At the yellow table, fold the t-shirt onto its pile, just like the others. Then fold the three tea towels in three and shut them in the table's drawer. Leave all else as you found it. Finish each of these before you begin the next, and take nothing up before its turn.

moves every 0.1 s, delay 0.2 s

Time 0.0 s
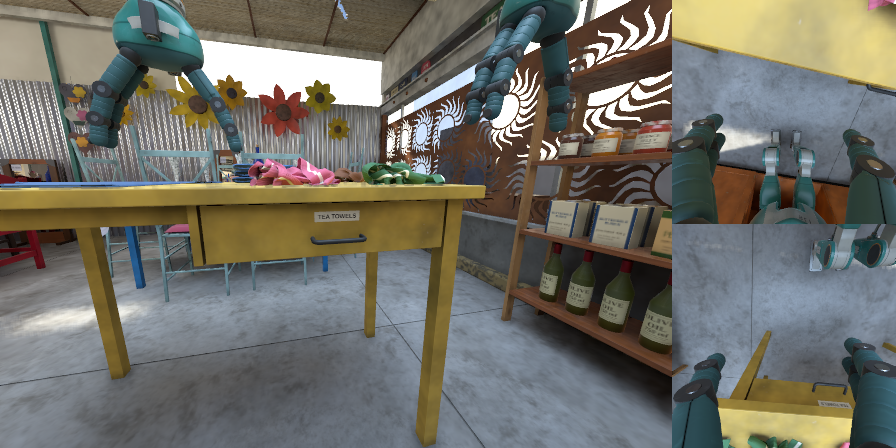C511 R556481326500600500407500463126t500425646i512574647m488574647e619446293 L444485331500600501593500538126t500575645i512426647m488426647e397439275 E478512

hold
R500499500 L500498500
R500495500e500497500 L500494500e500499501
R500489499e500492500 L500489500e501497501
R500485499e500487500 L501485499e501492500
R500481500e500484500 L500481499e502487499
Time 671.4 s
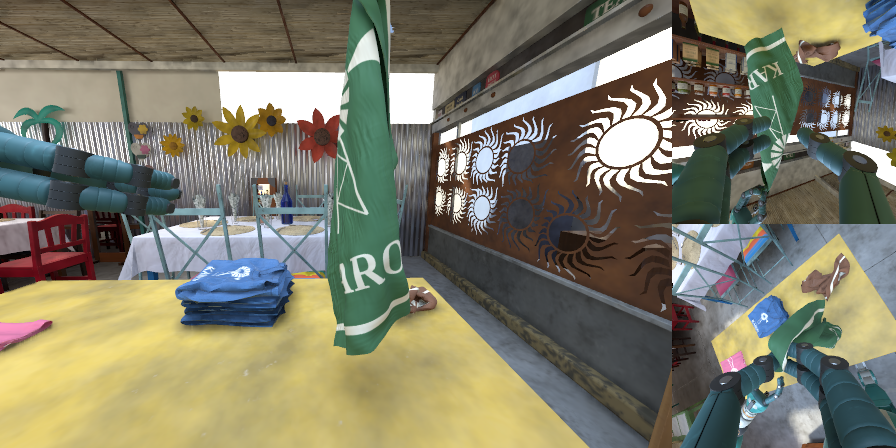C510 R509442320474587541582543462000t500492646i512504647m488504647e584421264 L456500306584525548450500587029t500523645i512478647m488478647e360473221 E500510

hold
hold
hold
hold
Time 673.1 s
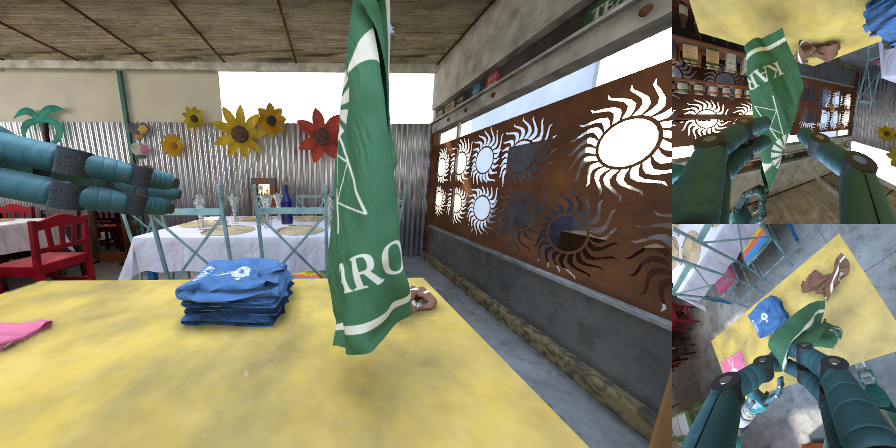C510 R509442320474587541582543462000t500492646i512504647m488504647e584421264 L456500306584525548450500587029t500523645i512478647m488478647e360473221 E500510

hold
hold
R500500500501498499500
R500500500501496498500
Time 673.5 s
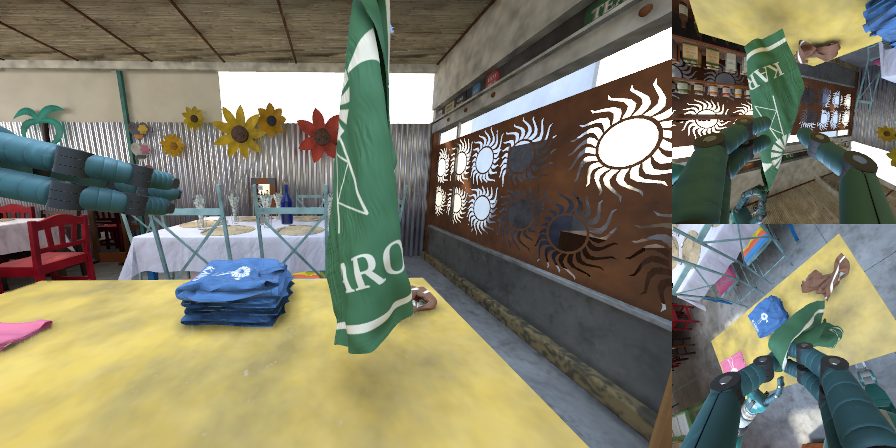C510 R509442320474587541582543462000t500492646i512504647m488504647e584421264 L456500306584525548450500587029t500523645i512478647m488478647e360473221 E500510

R500500500502494497500
R500500500502493497500
R500500500503491496500
R500500500504489495500
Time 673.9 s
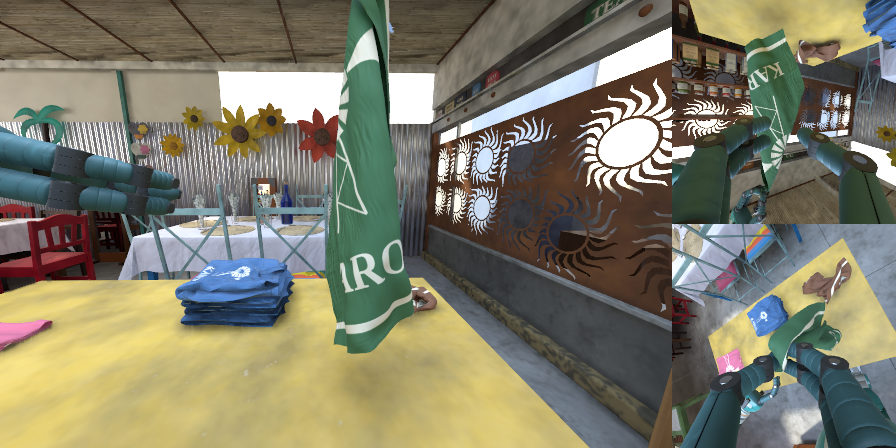C510 R509442320474587541587540470000t500492646i512504647m488504647e584422265 L456500306584525548450500587029t500523645i512478647m488478647e360473221 E500510

R500500500504487494500
R500500500504486493500
R500500500505485493500
R500500500505485493500
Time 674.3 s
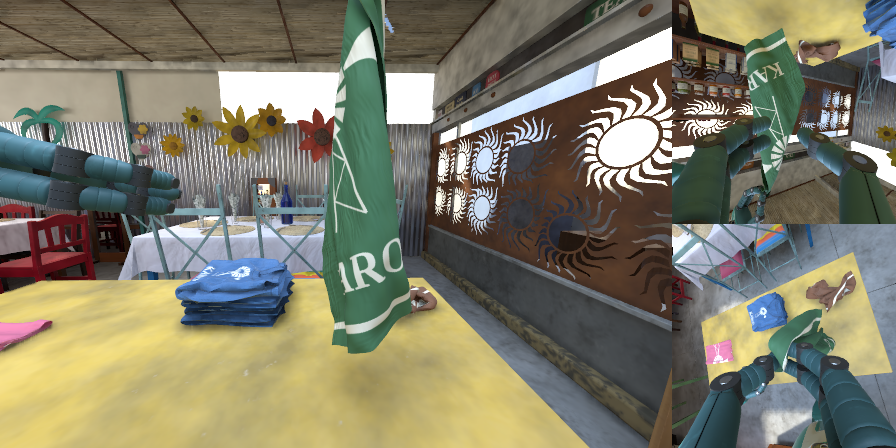C510 R509442320474587541594532492000t500492646i512504647m488504647e584422265 L456500306584525548450500587029t500523645i512478647m488478647e360473221 E500510

R500500500505485493500
R500500500505485493500
R500500500505485493500
R500500500505485493500
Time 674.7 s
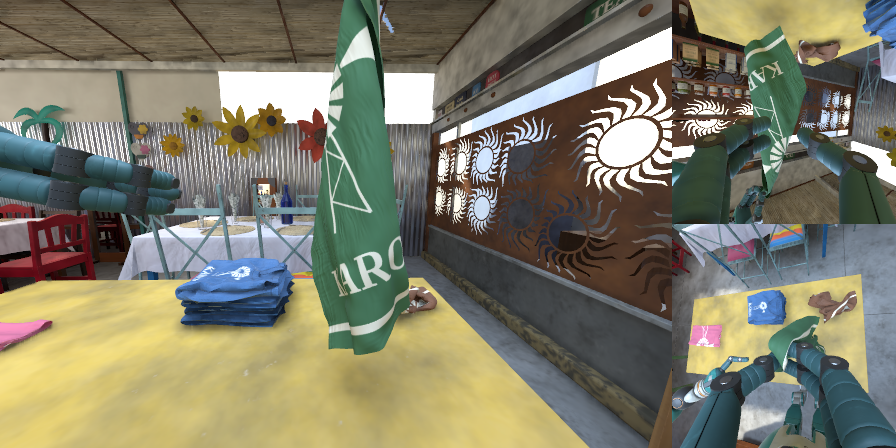C510 R509442320473587541596522516000t500492645i512504647m488504647e584423266 L456500306584525548450500587029t500523645i512478647m488478647e360473221 E500510

R500500500504485493500
R500500500504486493500
R500500500505486493500
R500499500505485493500
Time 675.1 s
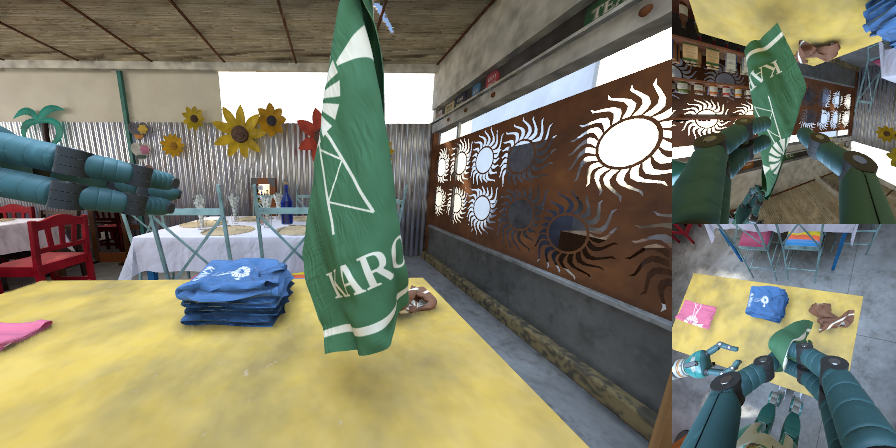C510 R509442320474587541592510538000t500492645i512504647m488504647e584424267 L456500306584525548450500587029t500523645i512478647m488478647e360473221 E500510

R500499500505485493500e500499499
R500500500505485493500
R500500499505485493500
R500501500505485493500
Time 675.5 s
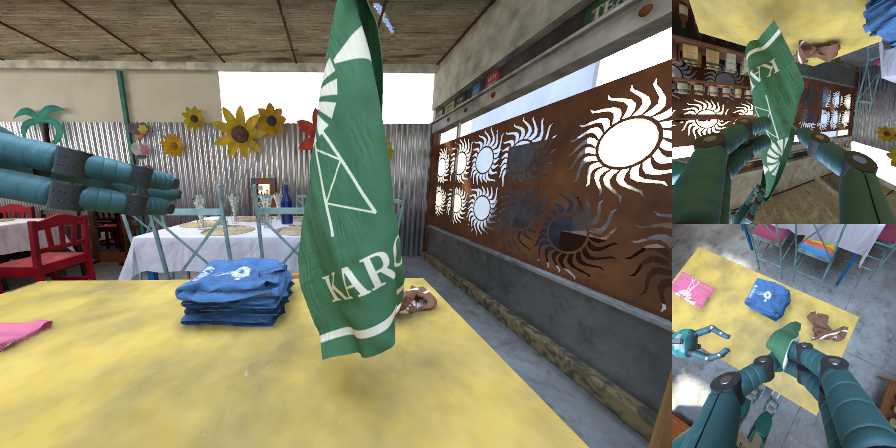C510 R509442320474587541581497559000t500492645i512504647m488504647e584424267 L456500306584525548450500587029t500523645i512478647m488478647e360473221 E500510

R500499500505486493500
R500500500504486493500
R500500500504485493500
R500500500505485493500
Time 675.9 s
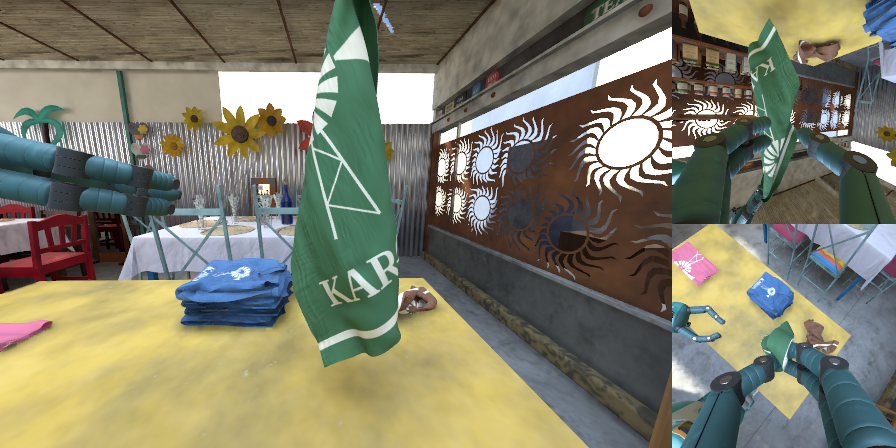C510 R508442320474587541567486573000t500492645i512504647m488504647e584425268 L456500306584525548450500587029t500523645i512478647m488478647e360473221 E500510

R500500500505485493500
R500500500505485493500
R500500500505486493500
R500500500505485493500
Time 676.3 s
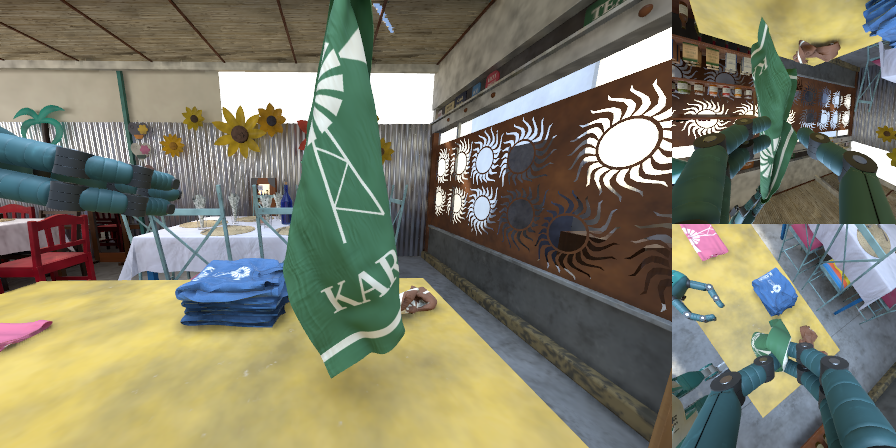C510 R509442320474587541547474585000t500492645i512504647m488504647e584426268 L456500306584525548450500587029t500523645i512478647m488478647e360473221 E500510

R500500500504485493500
R500500500504485493500
R500500500505485493500
R500500500505486493500
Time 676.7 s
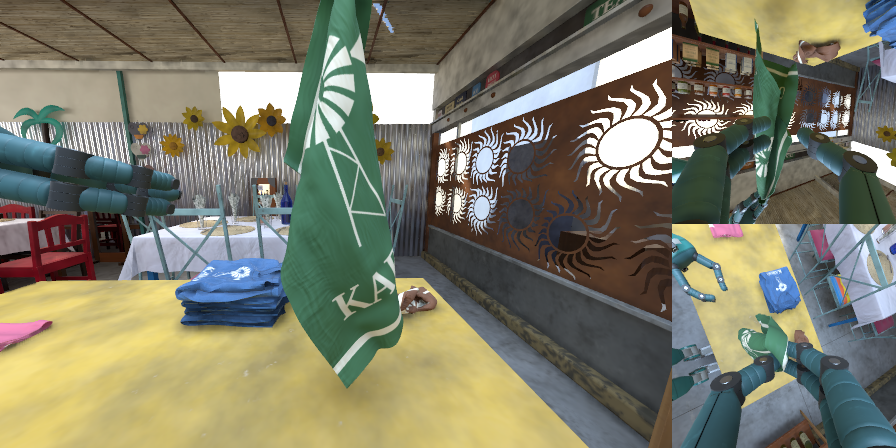C510 R509442320474587541520464591000t500492645i512504647m488504647e584427269 L456500306584525548450500587029t500523645i512478647m488478647e360473221 E500510

R500500500505486493500
R500500500504485493500
R500500500504485493500
R500500500505485493500e501499499
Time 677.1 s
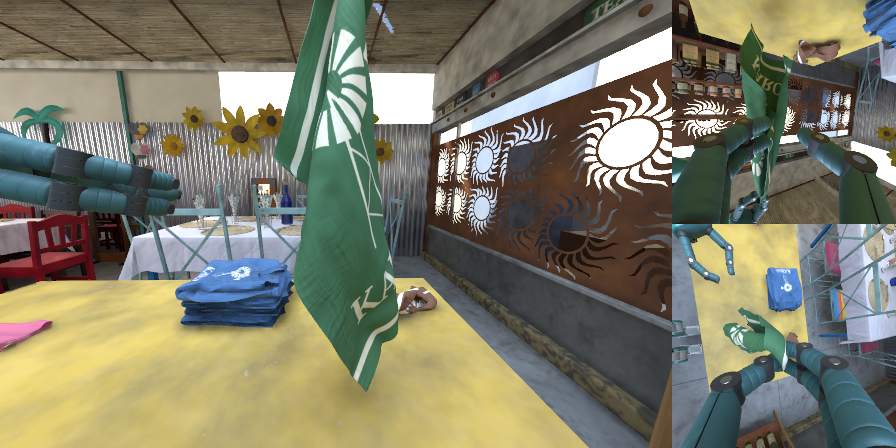C510 R509442320474587541499457590000t500492645i512504647m488504647e583428270 L456500306584525548450500587029t500523645i512478647m488478647e360473221 E500510

R500499500505485493500
R500499499505485494500
R500500500504487494500
R500500501504489494500
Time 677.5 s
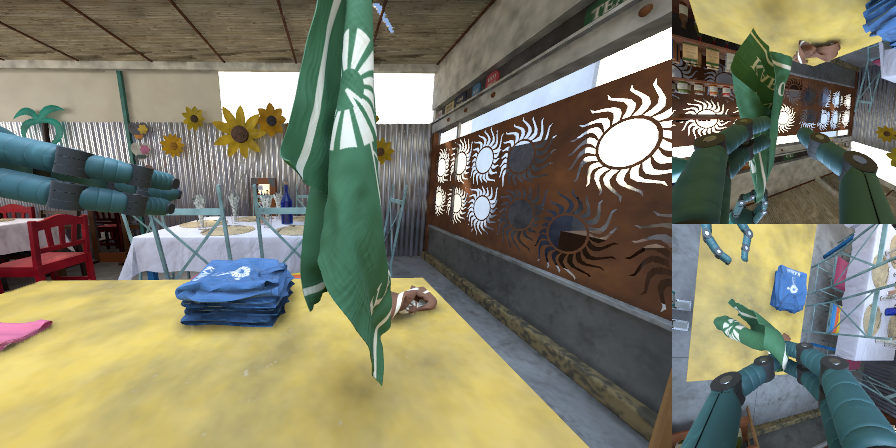C510 R509442320473587541472452583000t500492645i512504647m488504647e584428270 L456500306584525548450500587029t500523645i512478647m488478647e360473221 E500510

R500500500503490495500
R500500499502492496500
R500500500502494497500
R500500500502495498500
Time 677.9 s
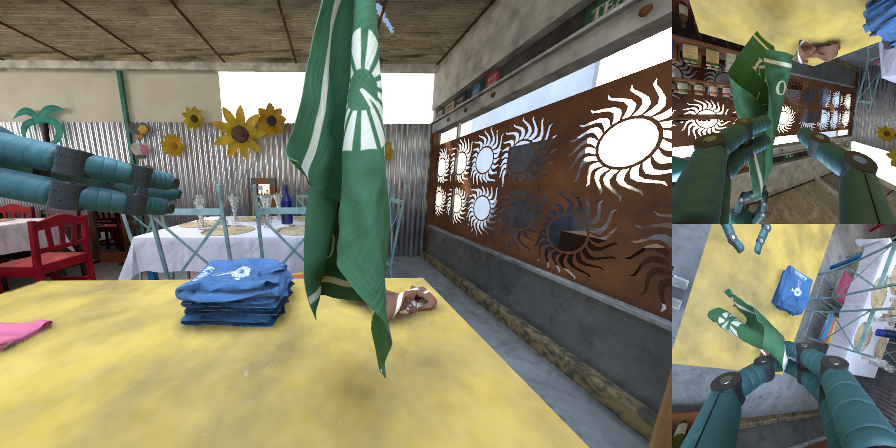C510 R509442320474588541458452577000t500492645i512504647m488504647e583428270 L456500306584525548450500587029t500523645i512478647m488478647e360473221 E500510

hold
hold
hold
hold
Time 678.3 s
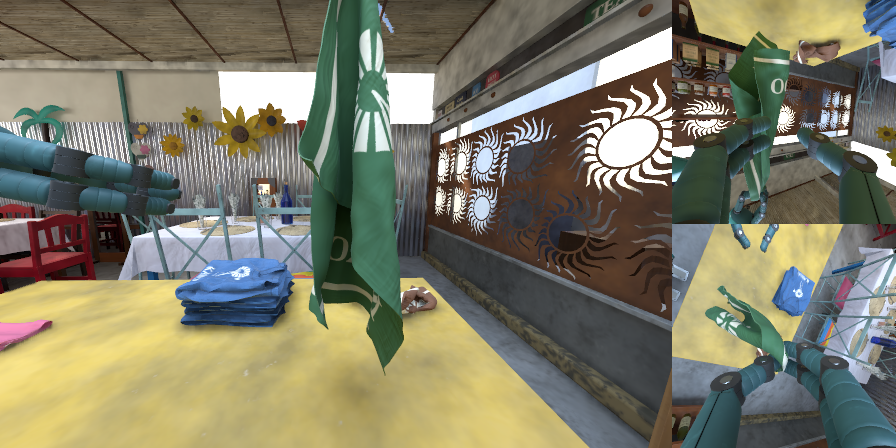C510 R509442320474587541454451574000t500492645i512504647m488504647e583428270 L456500306584525548450500587029t500523645i512478647m488478647e360473221 E500510

hold
hold
hold
hold
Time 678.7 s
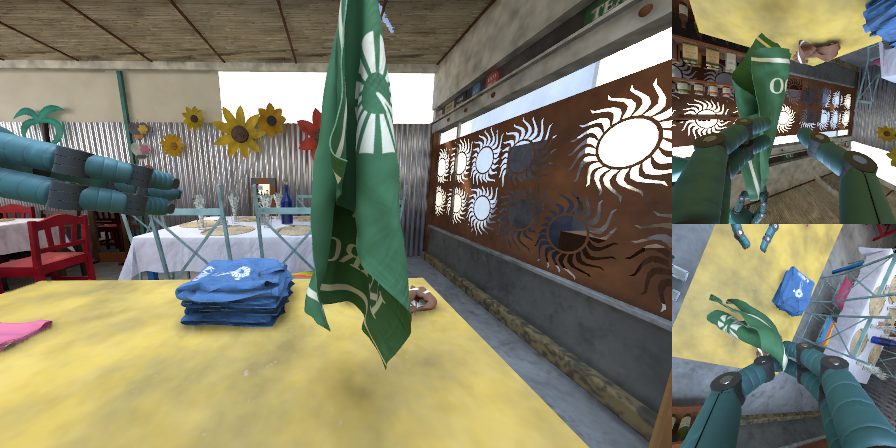C510 R509442320474587541454451574000t500492645i512504647m488504647e583428270 L456500306584525548450500587029t500523645i512478647m488478647e360473221 E500510

hold
hold
hold
hold
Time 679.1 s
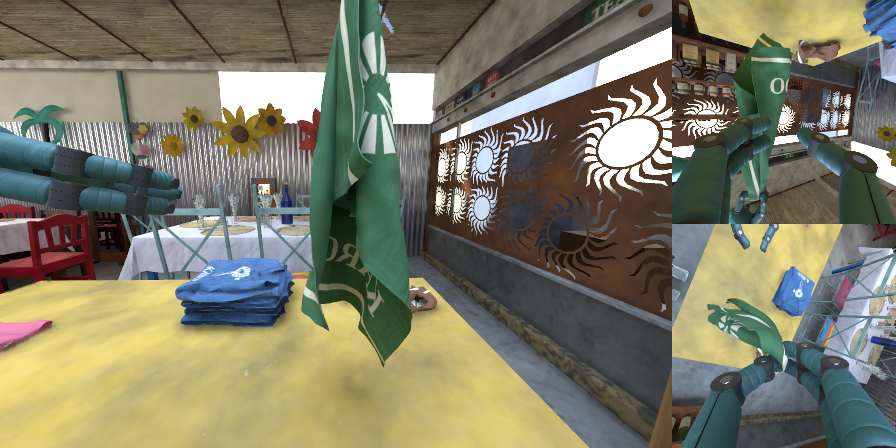C510 R509442320474587541454451574000t500492645i512504647m488504647e583428270 L456500306584525548450500587029t500523645i512478647m488478647e360473221 E500510

hold
hold
hold
hold
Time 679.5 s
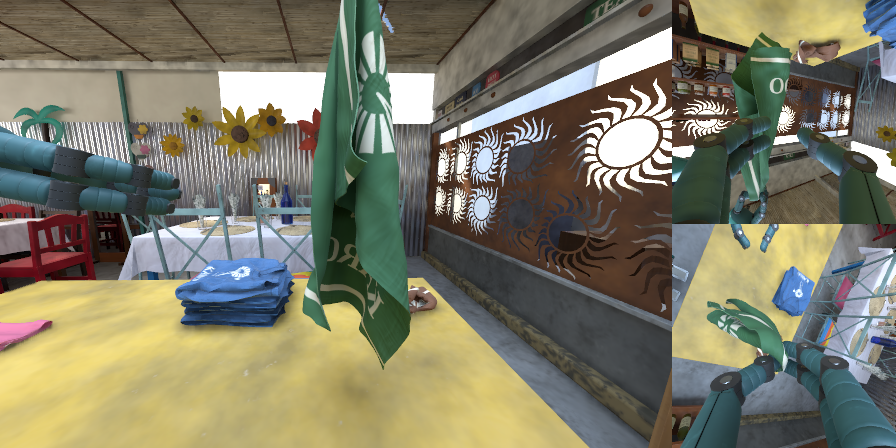C510 R509442320474587541454451574000t500492645i512504647m488504647e583428270 L456500306584525548450500587029t500523645i512478647m488478647e360473221 E500510

hold
hold
hold
hold
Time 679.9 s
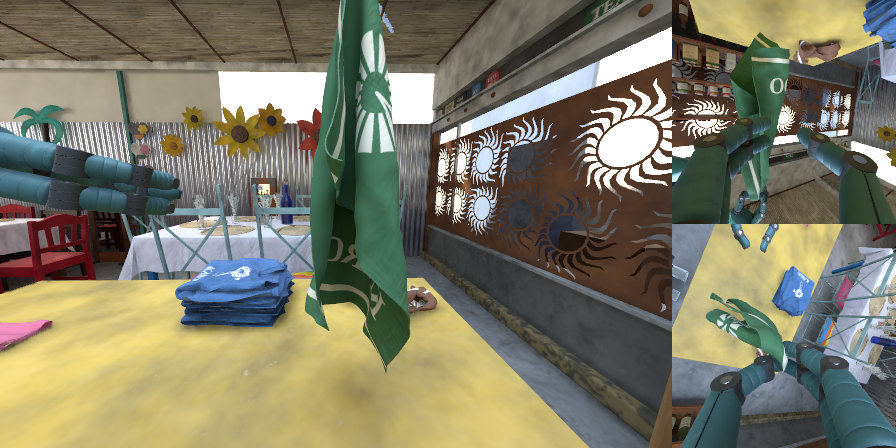C510 R509442320474587541454451574000t500492645i512504647m488504647e583428270 L456500306584525548450500587029t500523645i512478647m488478647e360473221 E500510

hold
hold
hold
hold
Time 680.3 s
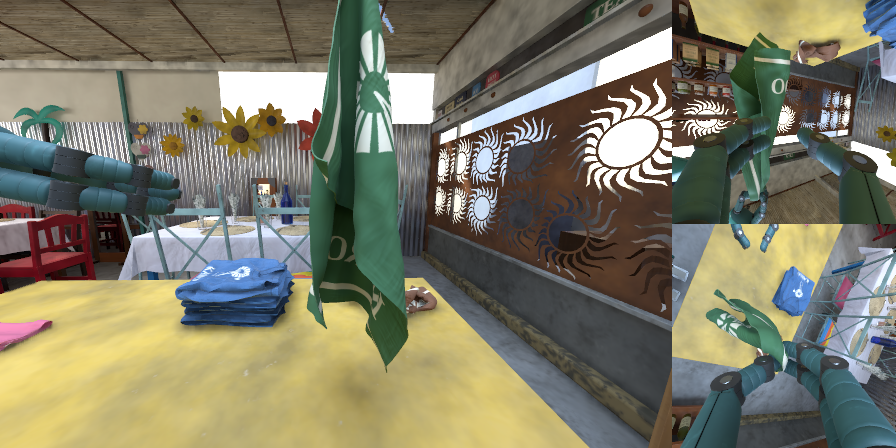C510 R509442320474587541454451574000t500492645i512504647m488504647e583428270 L456500306584525548450500587029t500523645i512478647m488478647e360473221 E500510

hold
hold
hold
hold
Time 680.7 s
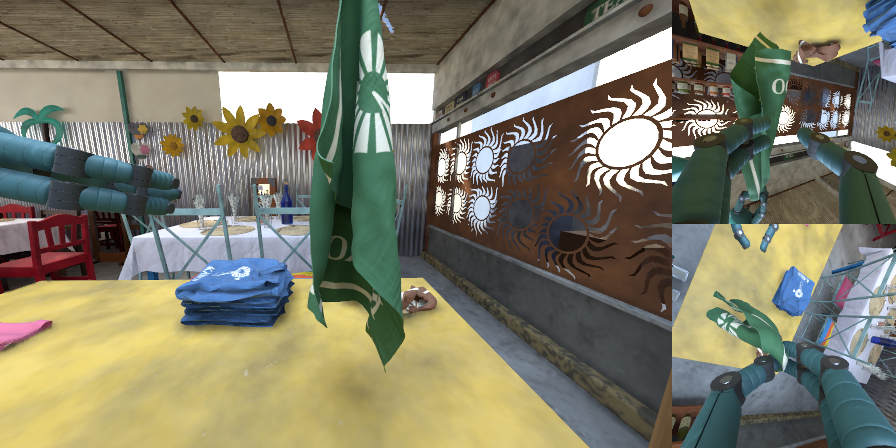C510 R509442320474587541454451574000t500492645i512504647m488504647e583428270 L456500306584525548450500587029t500523645i512478647m488478647e360473221 E500510

hold
hold
hold
hold
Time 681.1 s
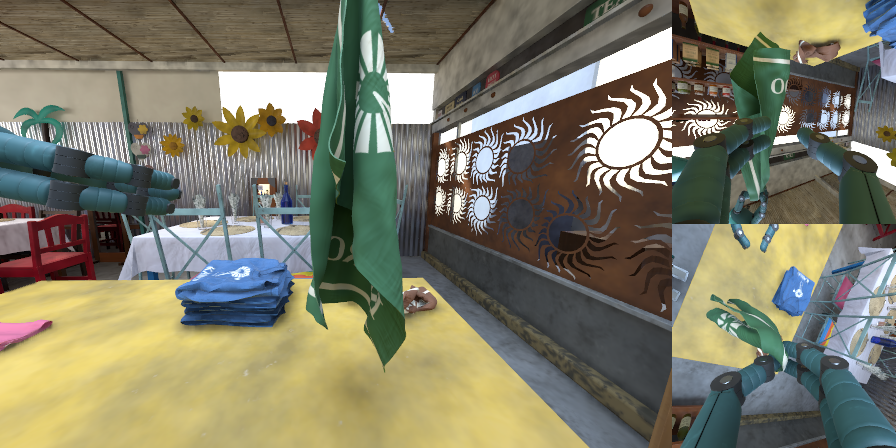C510 R509442320474587541454451574000t500492645i512504647m488504647e583428270 L456500306584525548450500587029t500523645i512478647m488478647e360473221 E500510

hold
hold
hold
hold
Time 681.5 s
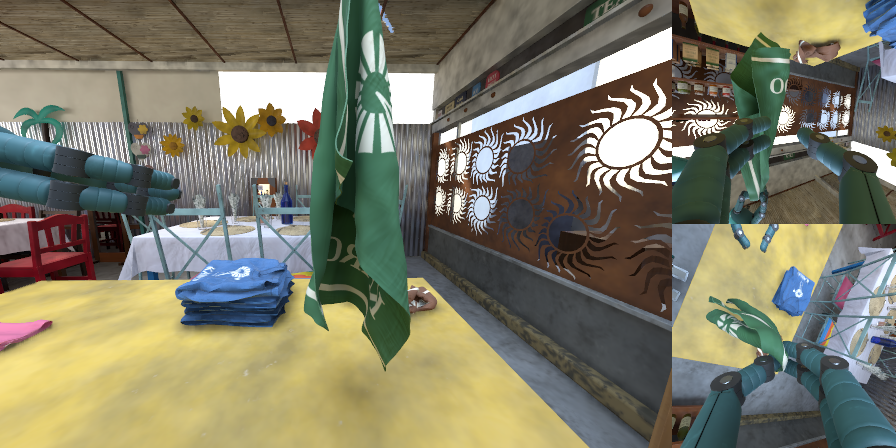C510 R509442320474587541454451574000t500492645i512504647m488504647e583428270 L456500306584525548450500587029t500523645i512478647m488478647e360473221 E500510

hold
R500500500500501500500
R500500500500503500500
R500500500500505500500
R499500500500506500500
R499500500500508500500
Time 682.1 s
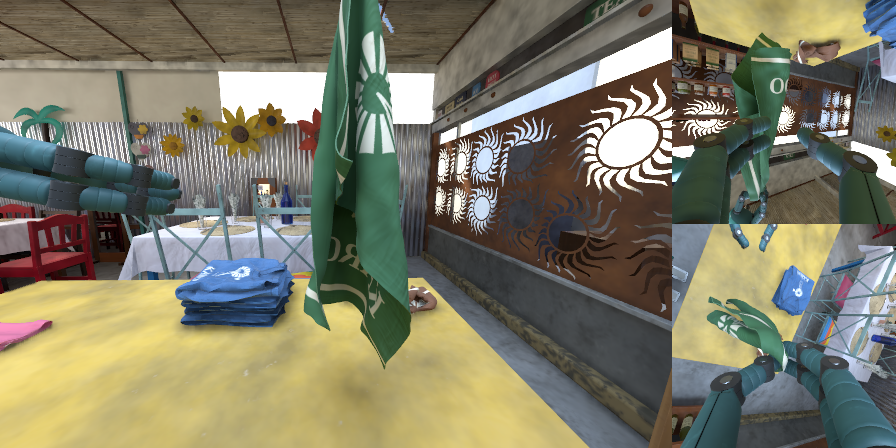C510 R509442320475587542457451576000t500492645i512504647m488504647e583428270 L456500306584525548450500587029t500523645i512478647m488478647e360473221 E500510

R500500499500510500500
R500500499500512500500
R499500500500513500500
R498500500499513500500
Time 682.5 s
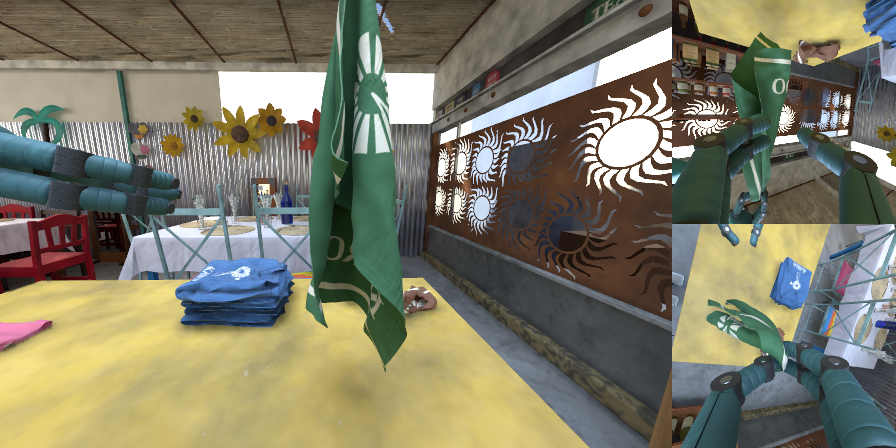C510 R509442320482587546469451581000t500492645i512504647m488504647e581426269 L456500306584525548450500587029t500523645i512478647m488478647e360473221 E500510

R499500500499513500500
R500500500500513500500
R499500500500513500500
R499500500500513500500
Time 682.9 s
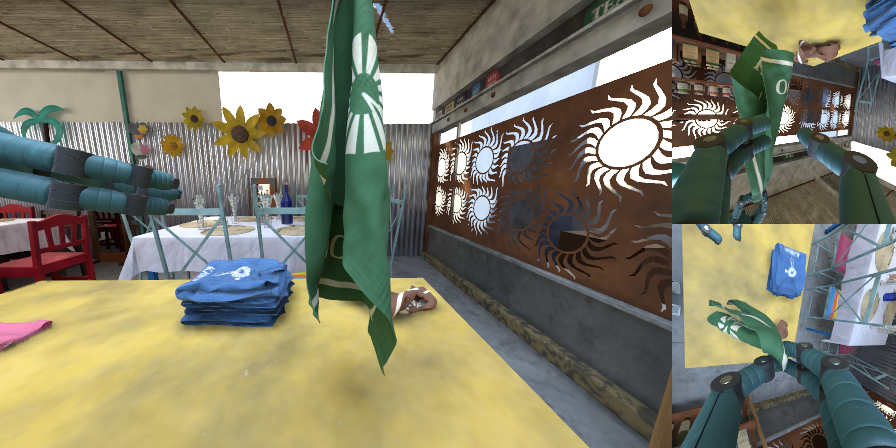C510 R508442320490587548484451586000t500492645i512504647m488504647e577423269 L456500306584525548450500587029t500523645i512478647m488478647e360473221 E500510

R499500500500513500500
R499500499500513500500
R499500500500514500500
R499500500500514500500e486492497
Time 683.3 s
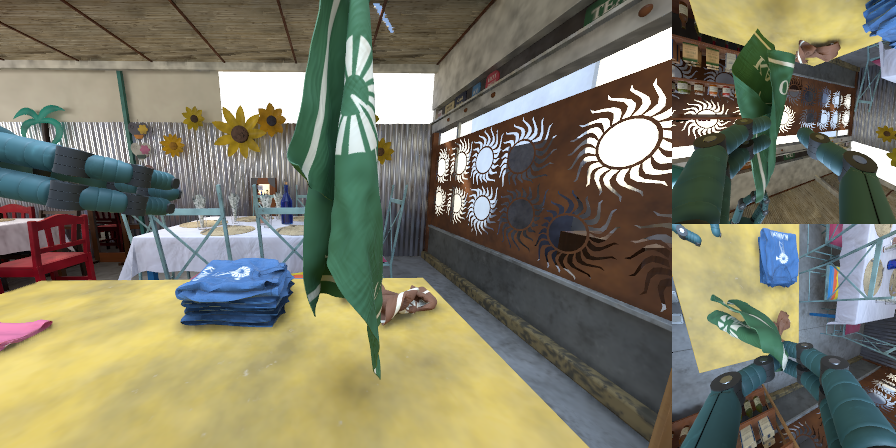C510 R508442320500587549503451587000t500492645i512504647m488504647e572421268 L456500306584525548450500587029t500523645i512478647m488478647e360473221 E500510

R499500500500513500500e488490494
R500500500500513500500e488488492
R499501500500513500500
R499500500500513500500e486491494
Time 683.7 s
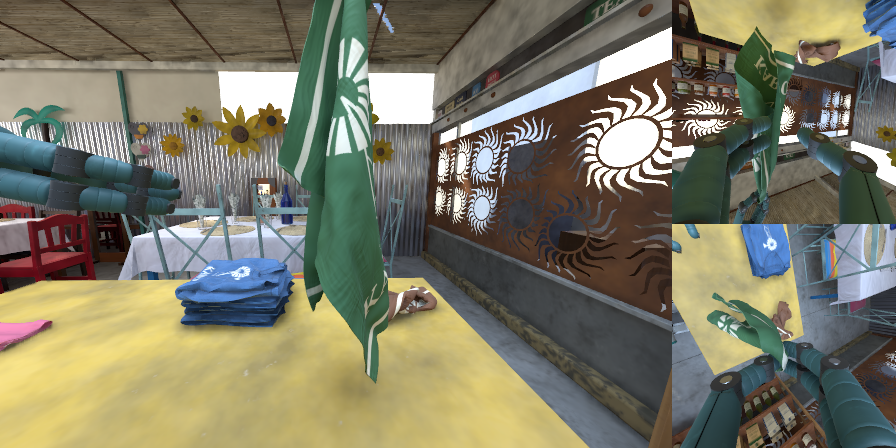C510 R508442320509587548519451585000t500492645i512504647m488504647e567417266 L456500306584525548450500587029t500523645i512478647m488478647e360473221 E500510

R499500500500513500500e486490492
R499500500500513500500
R499500500500513500500e483493495
R499502501499512500500e485493493 L500501500500500499500
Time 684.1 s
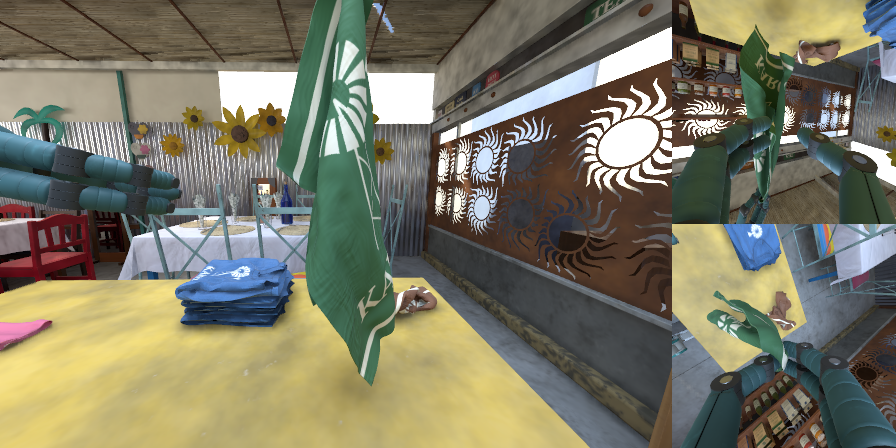C510 R508442320520587545537451579000t500492645i512504647m488504647e561414263 L456500306584525548450500587029t500523645i512478647m488478647e360473221 E500510

R499500501500510500500
R500498500500509500500
R500501500500508500500
R500500500500505500500
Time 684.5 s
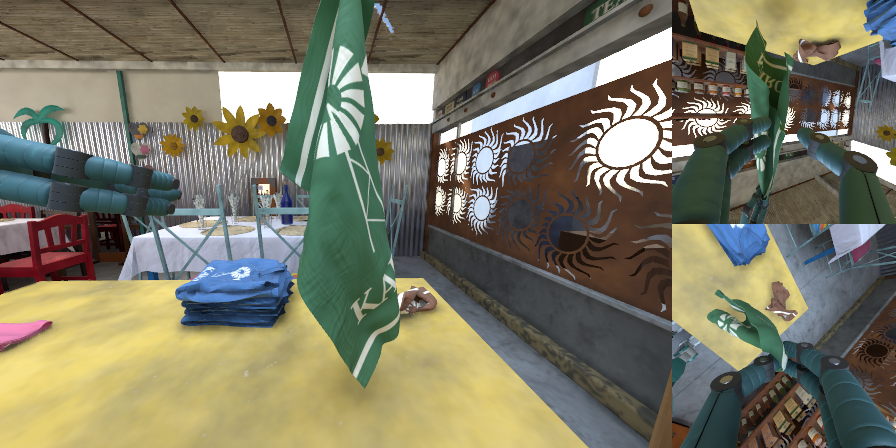C510 R508442320526587541548451573000t500492645i512504647m488504647e555412262 L456501306584524548450500587029t500523645i512478647m488478647e360474221 E500510

R500500500500504500500
R500500500
hold
hold
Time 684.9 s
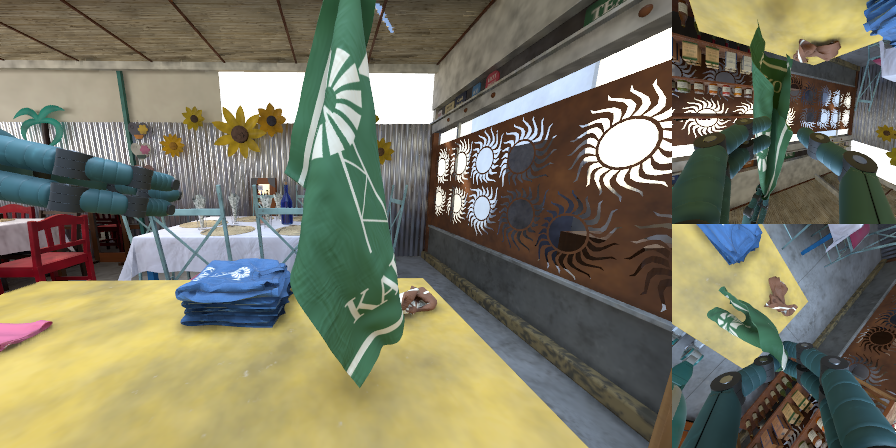C510 R508443320530587539554451568000t500492645i512504647m488504647e553412262 L456501306584524548450500587029t500523645i512478647m488478647e360474221 E500510

hold
hold
hold
hold
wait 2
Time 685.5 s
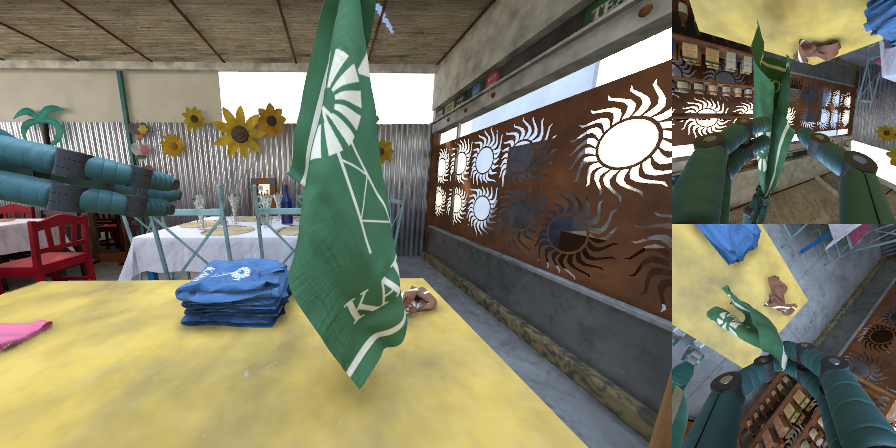C510 R508442320530587539554451569000t500492645i512504647m488504647e553412262 L456501306584524548450500587029t500523645i512478647m488478647e360474221 E500510

hold
hold
hold
hold
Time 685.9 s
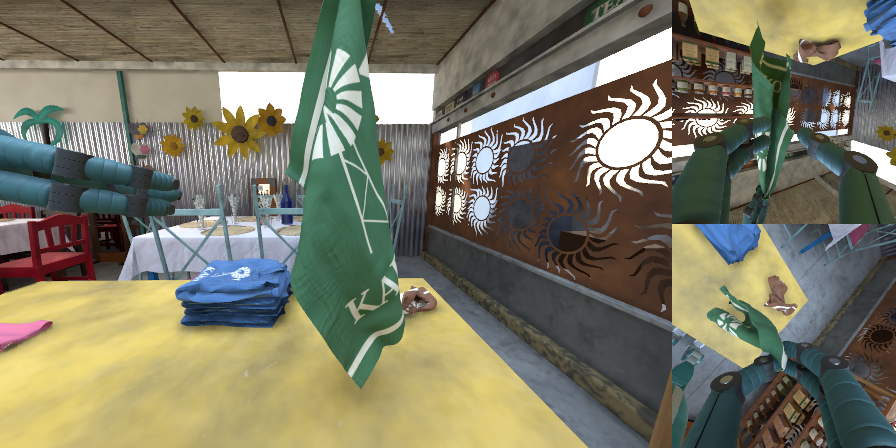C510 R508443320529587539554451569000t500492645i512504647m488504647e553412262 L456501306584524548450500587029t500523645i512478647m488478647e360474221 E500510

hold
hold
hold
hold
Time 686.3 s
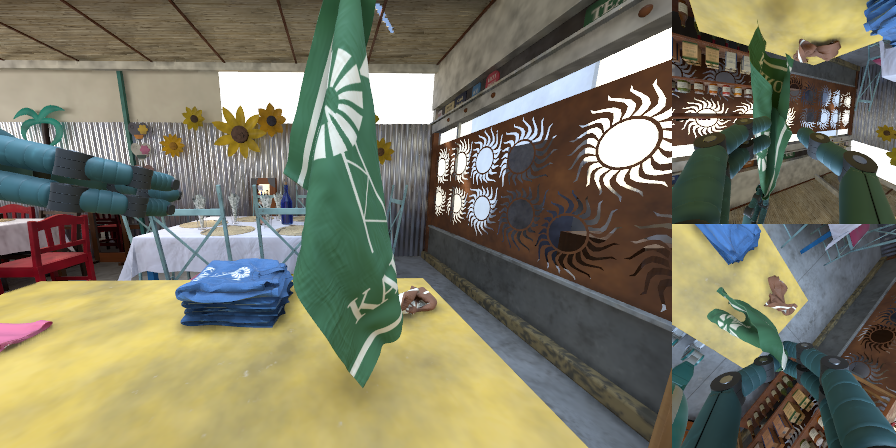C510 R508442320529587539554451569000t500492645i512504647m488504647e553412262 L456501306584524548450500587029t500523645i512478647m488478647e360474221 E500510

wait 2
L500496502500501500500t500503500i500497500m500497500
L500492505500503500500
L500488507500505500500t500503500i500497500m500497500
L501484510500507500500e502507512
L504480514500509500500e505515521
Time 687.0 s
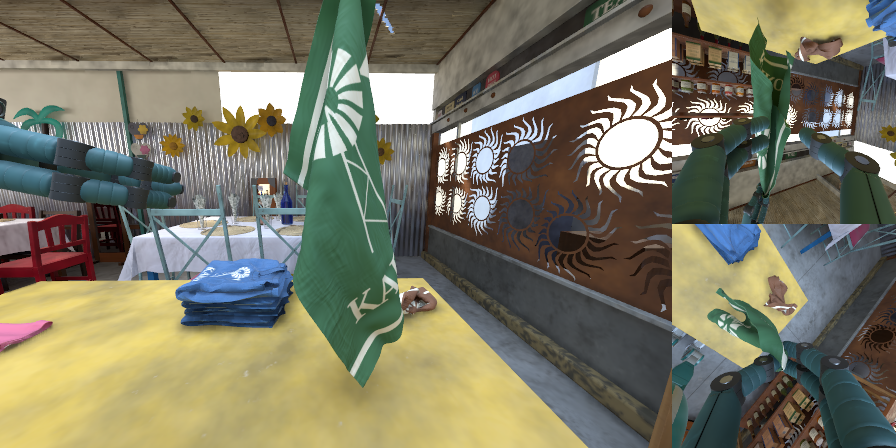C510 R508442320530587539554451568000t500492645i512504647m488504647e553412262 L456496308587524544455500589035t500526645i512475647m488475647e360474223 E500510

L507479516500511500500e508521528
L510480517501512500500e512523533
L512484517500512500500e516523537
L515488516500512500500e519523538
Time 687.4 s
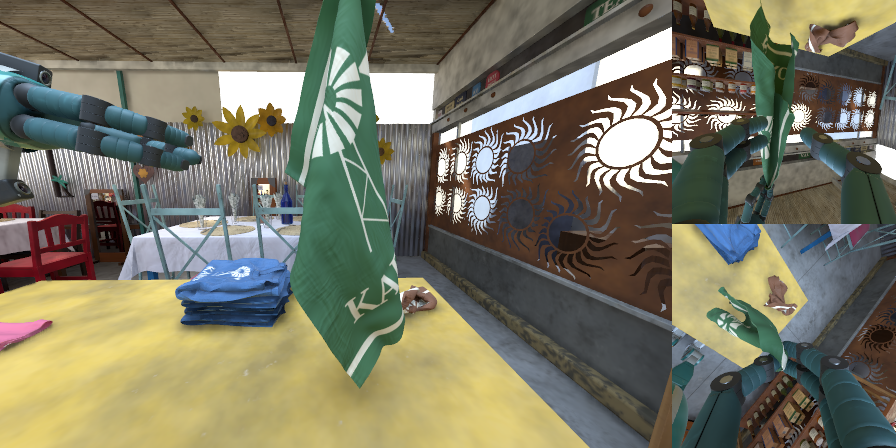C510 R508442320529587539554451568000t500492645i512504647m488504647e553412262 L459488314592524531468500595035t500527645i512474647m488474647e363482234 E500510

L517493514500512500500e522522536
L520497513500509500500e522520532
L523500512500505500500e521516526
L522505509500502500500e516512519
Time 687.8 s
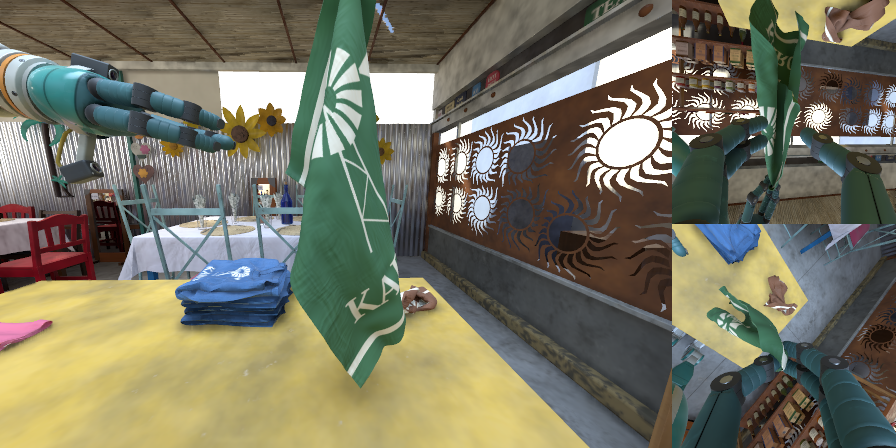C510 R508442320530587539554451568000t500492645i512504647m488504647e553412262 L467485321596524514485500599036t500527645i512474647m488474647e372491250 E500510

L518504507
L514506505
L510503503
L505502501
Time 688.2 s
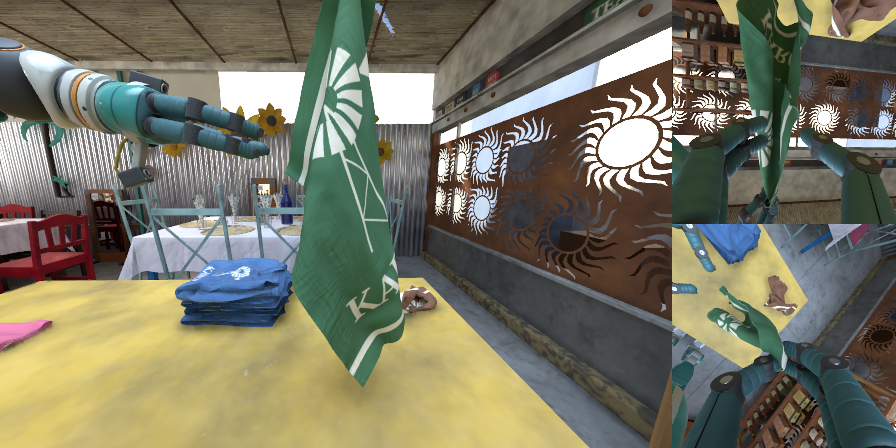C510 R508442320530587539554451569000t500492645i512504647m488504647e553412262 L474487323596524513486500599036t500527645i512474647m488474647e378495256 E500510

hold
hold
hold
L503500502500501500500
L506501504500503500500
